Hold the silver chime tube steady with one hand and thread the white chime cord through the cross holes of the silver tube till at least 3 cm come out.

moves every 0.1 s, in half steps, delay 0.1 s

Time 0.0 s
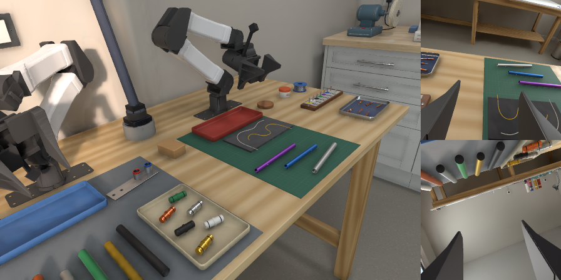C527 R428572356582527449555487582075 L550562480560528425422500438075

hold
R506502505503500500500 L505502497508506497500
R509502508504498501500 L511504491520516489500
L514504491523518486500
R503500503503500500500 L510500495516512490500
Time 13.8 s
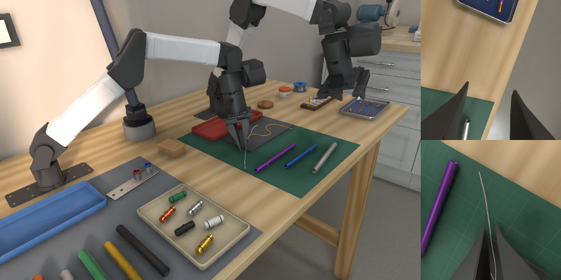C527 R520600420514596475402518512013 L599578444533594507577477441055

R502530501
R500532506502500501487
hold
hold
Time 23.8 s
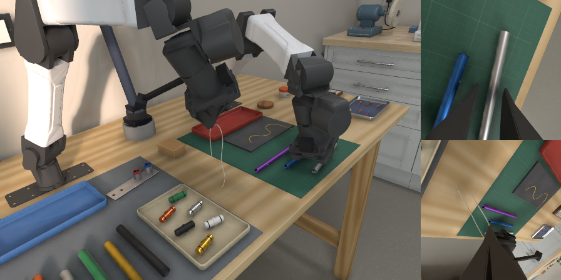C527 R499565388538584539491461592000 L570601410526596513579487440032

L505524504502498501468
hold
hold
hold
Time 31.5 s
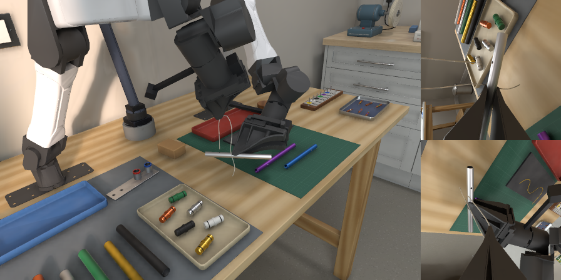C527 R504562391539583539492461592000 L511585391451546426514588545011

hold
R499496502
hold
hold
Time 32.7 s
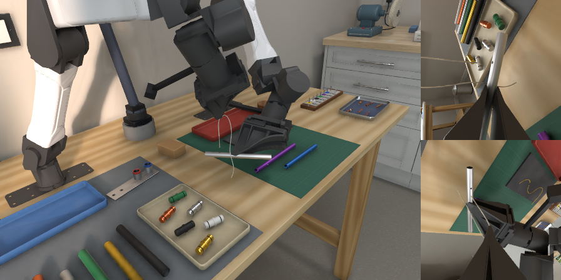C527 R504562391539583539492461592000 L511585391451546426514588545011

hold
hold
hold
hold
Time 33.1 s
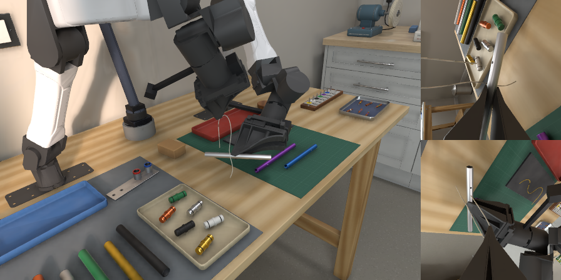C527 R504562391539583539492461592000 L510585391451546426513588545011

hold
hold
hold
hold
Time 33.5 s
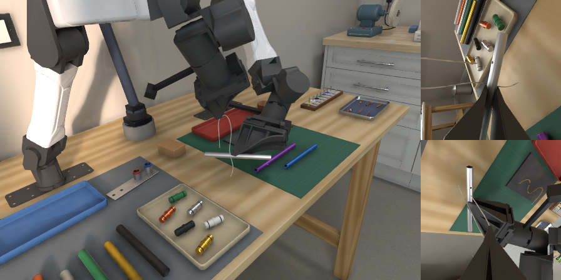C527 R504562391539583539492461592000 L510585391451546426513588545011

hold
hold
hold
R499498502
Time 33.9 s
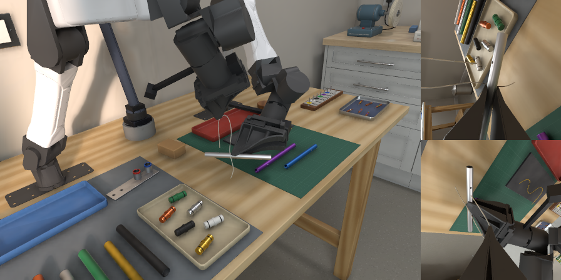C527 R504562392539583539492461592000 L510585391451546426513588545011

R499502504
R498504506
R496506507
R498506506
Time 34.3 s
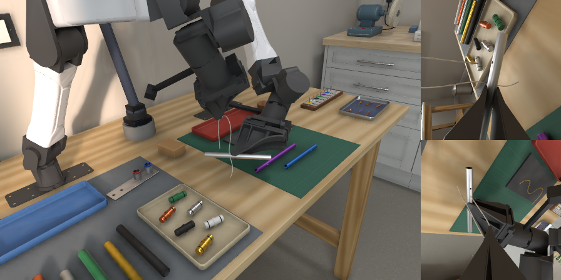C527 R504563392539583539492461592000 L510585391451546426513588545011

hold
hold
hold
hold
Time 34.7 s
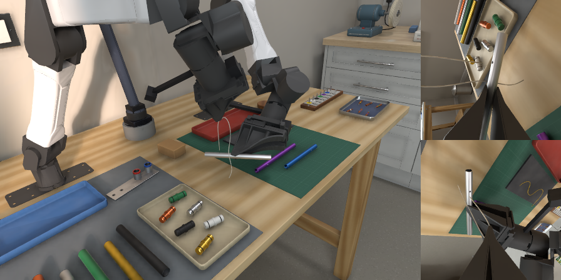C527 R504564393539583539492461592000 L510585391451546426513588545011

hold
hold
hold
hold
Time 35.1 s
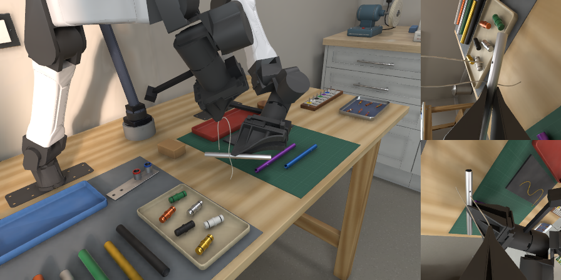C527 R504564393539583539492461592000 L510585391451546426513588545011

hold
R500498503
R499500504
R499502504
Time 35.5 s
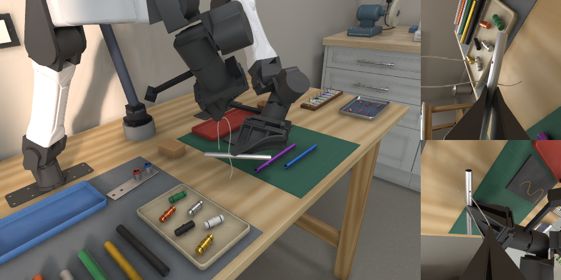C527 R504564393539583539492461592000 L510585391451546426514588545011

R497502503
R499502504
R499502504
R500500503
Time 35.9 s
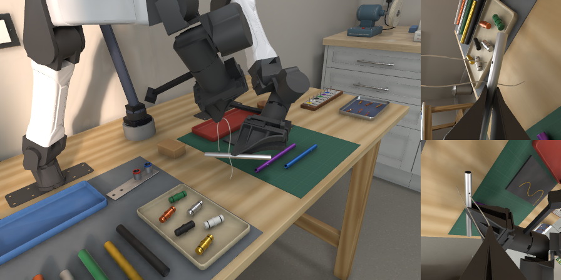C527 R503564393539583539491461592000 L510585391451546426514588545011

hold
hold
hold
hold
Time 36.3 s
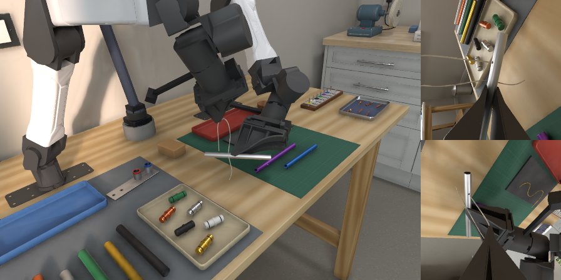C527 R503565393539583539491461592000 L510585391451546426514588545011

hold
hold
hold
R500500500
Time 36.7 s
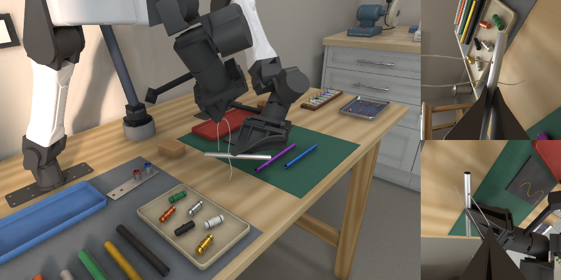C527 R503565393539583539491461592000 L510585391451546426514588545011

hold
R499500502
R499500502
hold
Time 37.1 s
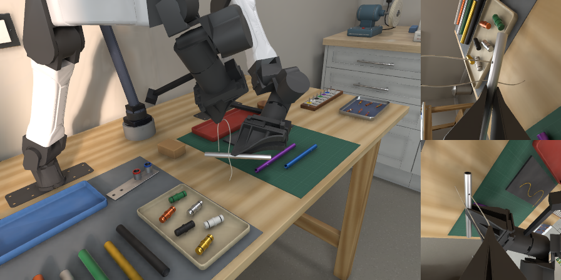C527 R503565394539583539491461592000 L510585391451546426514588545011

hold
hold
hold
hold
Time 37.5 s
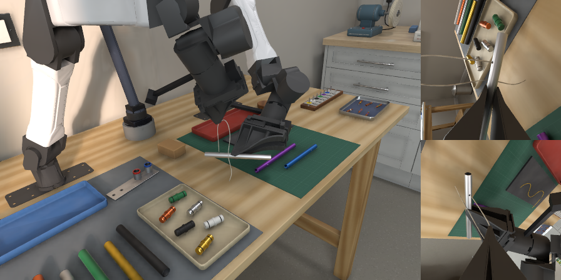C527 R503565393539583539492461592000 L510585391451546426514588545011

R498498499
R498498496
R500498497
R500496497
hold
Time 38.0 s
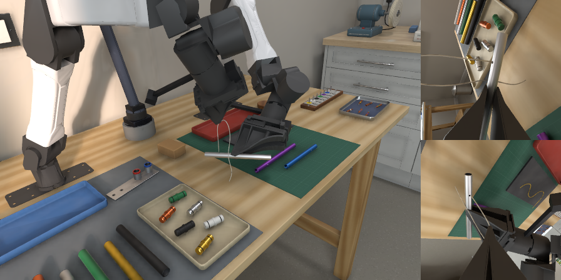C527 R503566393539583539492461592000 L510585391451546426514588545011

hold
R500496497498502499500
hold
R500496494
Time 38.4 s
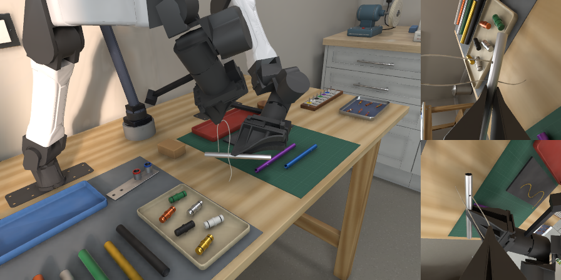C527 R503565393539584539492461592000 L510585391451546426514588545011

hold
R498496496
hold
hold
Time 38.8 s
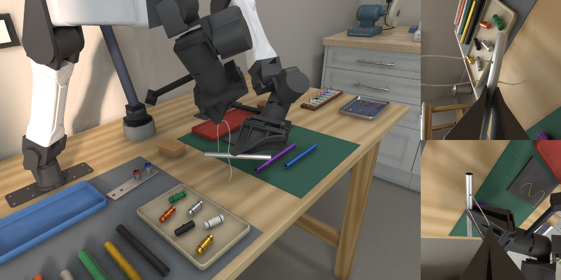C527 R503566393539584539492461592000 L510585391451546426514588545011

hold
hold
hold
hold
hold
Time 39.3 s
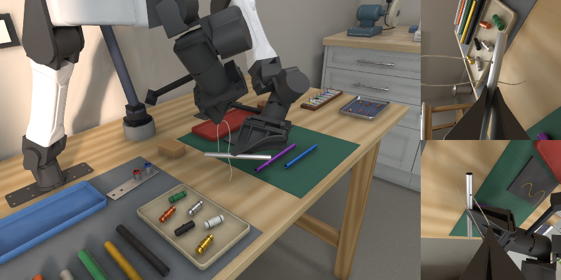C527 R503566393539584539492461592000 L510585391451546426514588545011

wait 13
R500498497
hold
hold
R501498496
R501500496
hold
R503502497
R501504498
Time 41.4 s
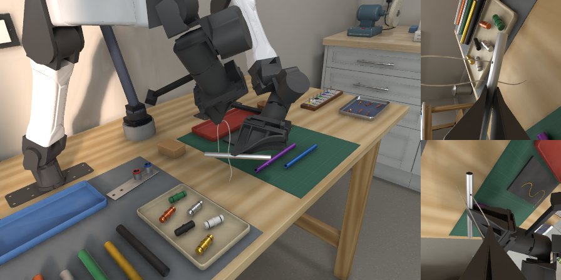C527 R503566393539584539492461592000 L510585391451546426514588545011

R500506497
R498508496
R497506497
hold
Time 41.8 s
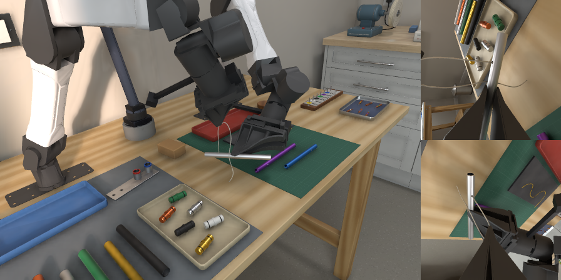C527 R503567392539584539492461592000 L510585391451546426514588545011

hold
hold
hold
hold
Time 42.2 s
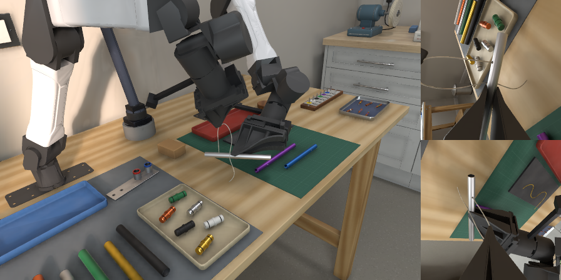C527 R503567392539584539492461592000 L510585391451546426514588545011

hold
R501498498
hold
R501500496
hold
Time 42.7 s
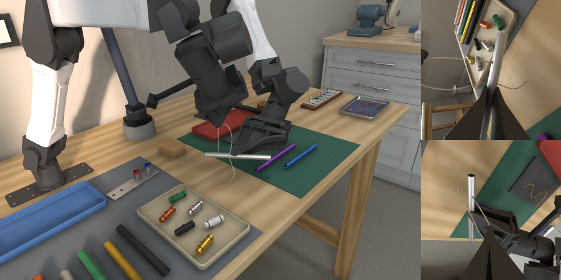C527 R504568392539584539492461592000 L510585391451546426514588545011

R500502500
R500502500
R498504496
R500504497
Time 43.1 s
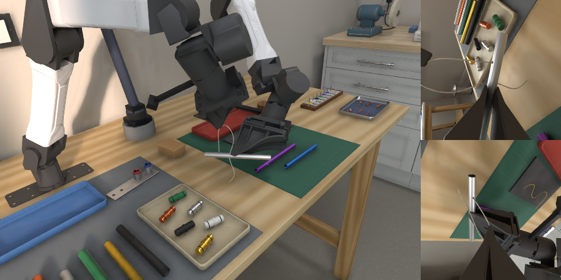C527 R504568392539584539492461592000 L510585391451546426514588545011

R500506500
R500506497
R500508500
R499510502
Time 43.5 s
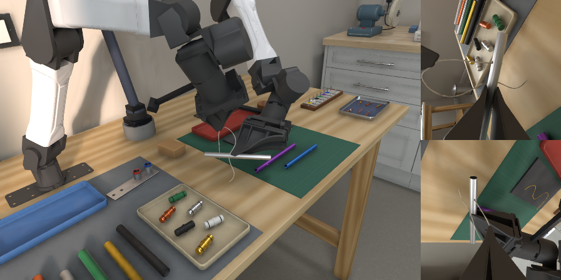C527 R504570393539584539492461592000 L510585391451546426514588545011

R500508497
R500506497
hold
hold
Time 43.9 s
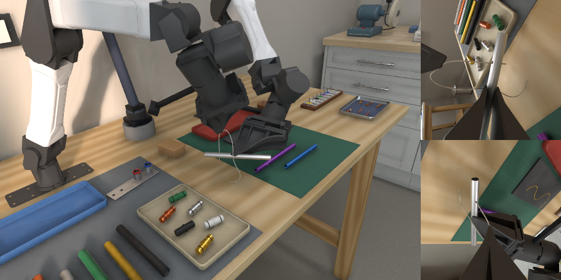C527 R504571393539583539492461592000 L510585391451546426514588545011

hold
R498498499
hold
hold
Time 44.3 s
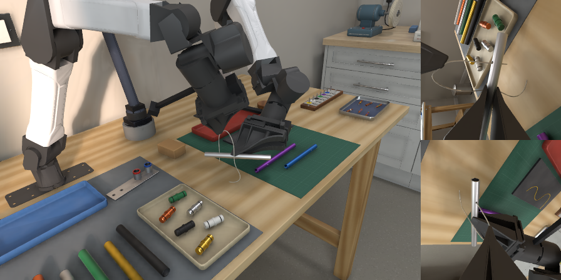C527 R504572392539584539492461592000 L510585391451546426514588545011

hold
hold
R500504500
R500510500
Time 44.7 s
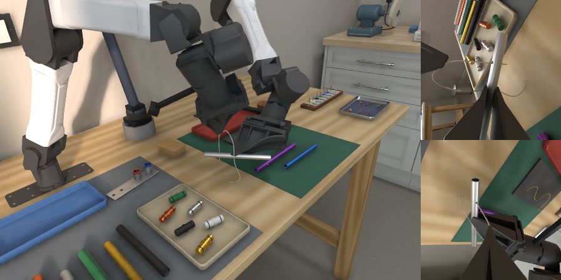C527 R504572393539584539492461592000 L510585391451546426514588545011

R500518497
R497526497
R497530500
R497532500
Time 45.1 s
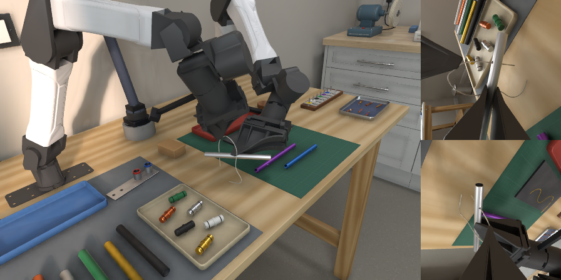C527 R503576393539584539492461592000 L510585391451546426514588545011

R498526499
R498518499500500500516
hold
R501502498
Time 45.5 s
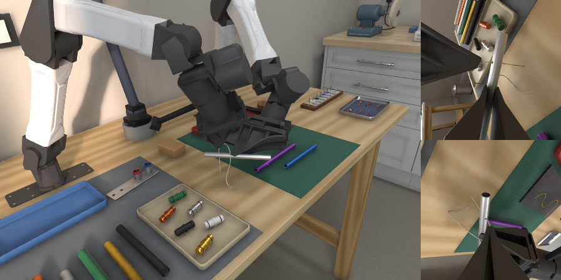C527 R503580393539584539492461592016 L510585391451546426514588545011

hold
hold
hold
hold
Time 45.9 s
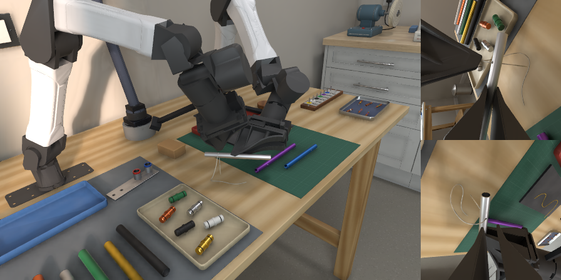C527 R503580393539584539492461592016 L510585391451546426514588545011

hold
hold
hold
hold
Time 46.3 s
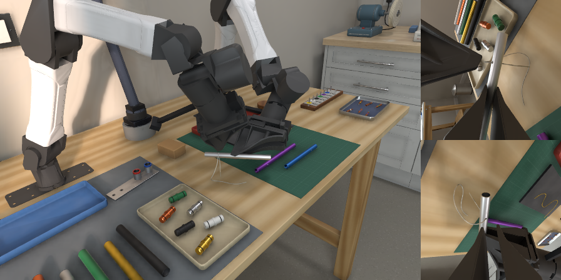C527 R503580393539584539492461592016 L510585391451546426514588545011

hold
hold
hold
hold
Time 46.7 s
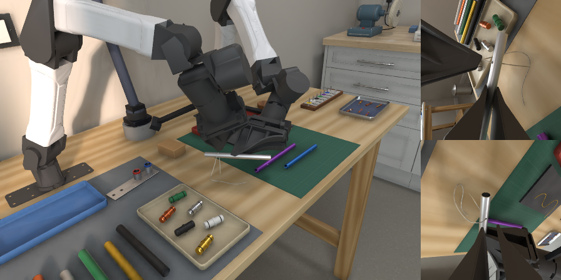C527 R503580393539584539492461592016 L510585391451546426514588545011

hold
hold
hold
hold
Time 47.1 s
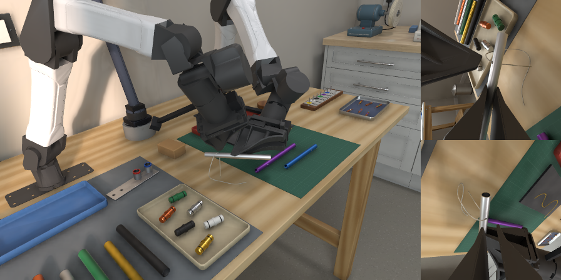C527 R503580393539584539492461592016 L510585391451546426514588545011

hold
hold
hold
hold
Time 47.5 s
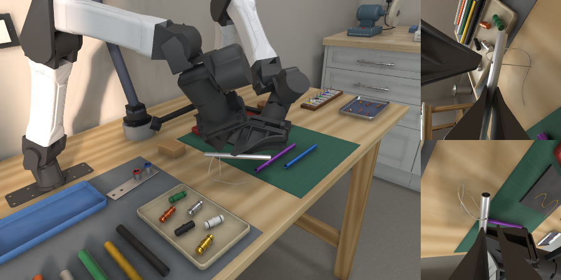C527 R503580393539584539492461592016 L510585391451546426514588545011

hold
hold
hold
R497492495498500499503
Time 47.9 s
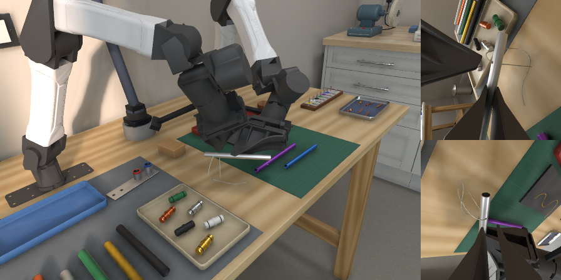C527 R503580393539584539492461592016 L510585391451546426514588545011

R491480489498500499506
R473464482
R454452473498500499505 L498504499502500501500
R429446460 L495504493508500499500
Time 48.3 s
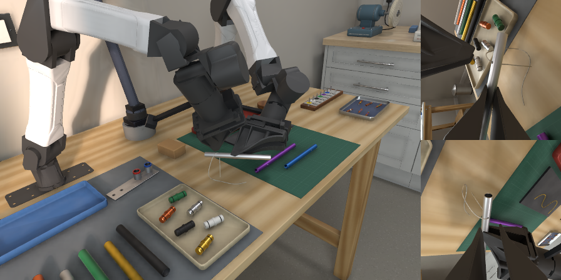C527 R499576390538584538493461592027 L510585391451546426513588546011

R406452453498500499505 L493504486520500496500
R392460451 L493502478532502491500
R388466455502500501506 L494504476543504487500
R388470458 L493516478552504486500
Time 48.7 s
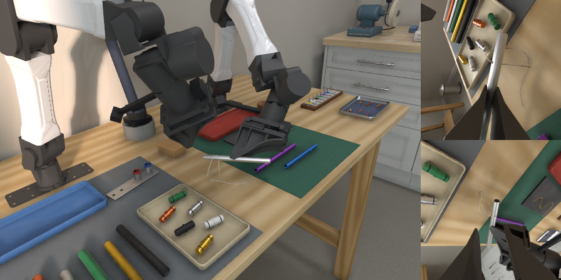C527 R483569381539584537493462592038 L509586388452559435517579559011

R389470457 L493530483554502486500
R401472462501500498500 L492540488556504485500
R421476469 L494544489556504485500
R451484484 L492544488554508483500
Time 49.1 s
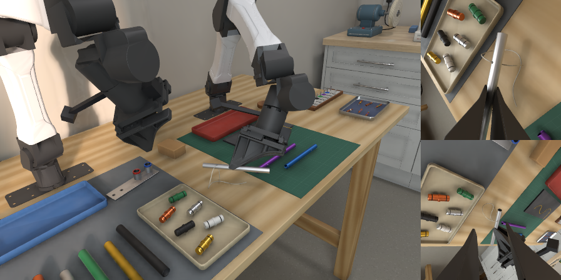C527 R466564374539584538493462592038 L509591385458581459524554581011

R475492492503500500503 L492544488551508484500
L492544488544508486500
R496498502 L494544489537506487500
L494542495526504491500
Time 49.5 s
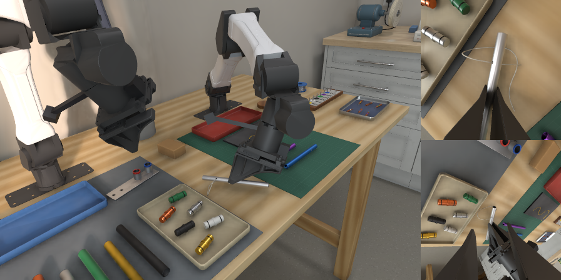C527 R463563373539584538493461592041 L508598383464592484531528591011

L494540495517502496500
L494532498
L493532499504500498500
hold
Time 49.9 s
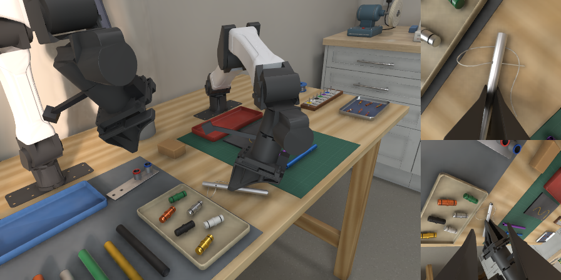C527 R463563373539584538493461592041 L507601382465593489532522592011

hold
L496526499
L497518497504500498500
L498508496504496498500
L500498494503490497500
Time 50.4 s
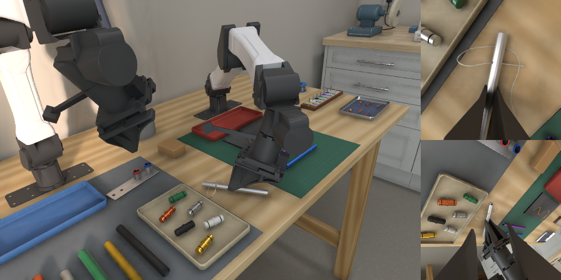C527 R463563373539584538493461592041 L507601382465593490531522592011

L501496493503484497500
L501494490501480498500
L499490489498480499500
L498488490498482499500
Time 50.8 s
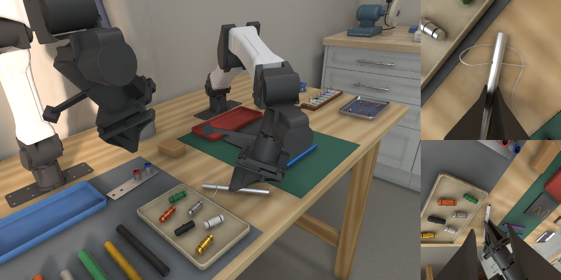C527 R463563373539584538493461592041 L508600381467594488522520596011

hold
L501490496
hold
hold
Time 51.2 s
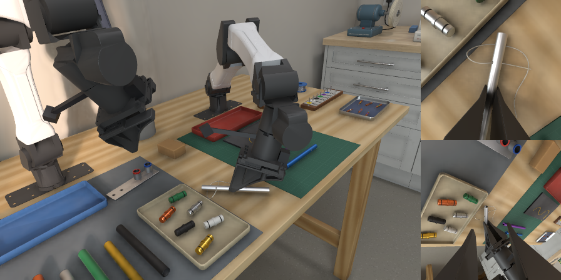C527 R463563373539584538493461592041 L508600380468594486516520597011

hold
hold
hold
hold
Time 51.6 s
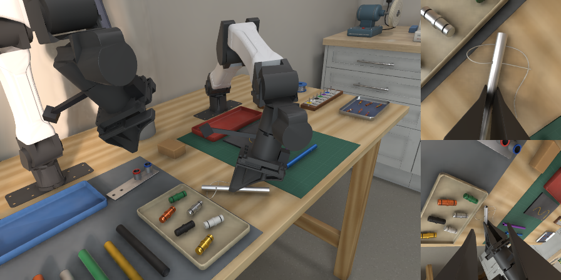C527 R463563373539584538493461592041 L508600380468594486516520597011

hold
L503492497498494499500
L503492497498490499500
L503492497498484499500
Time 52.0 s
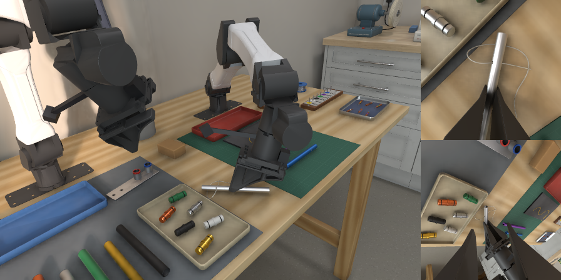C527 R463563373539584538493461592041 L508600380468594486515520597011

L507494495498478499500
L510494495498474499500
L512494495497472500500
L512496495497474500500
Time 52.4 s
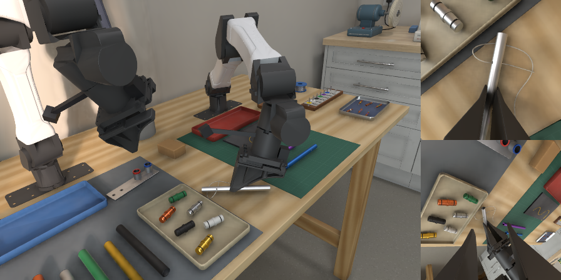C527 R463563373539584538493461592041 L509599380471594482503520598011

L512500495498478499500
L508506497498484499500
L507512498500490500500
L506512500500494500500
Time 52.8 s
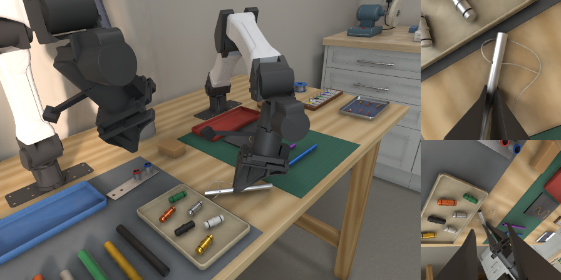C527 R463563373539584538493461592041 L511600379473594478491520598011

L507512498
hold
hold
L500500500500500500500
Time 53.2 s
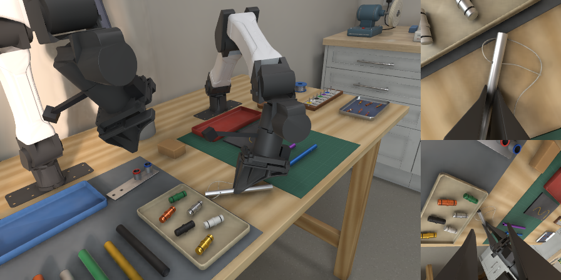C527 R463563373539584538493461592041 L511601379471593478490520597011

hold
hold
hold
L503502500500500500514
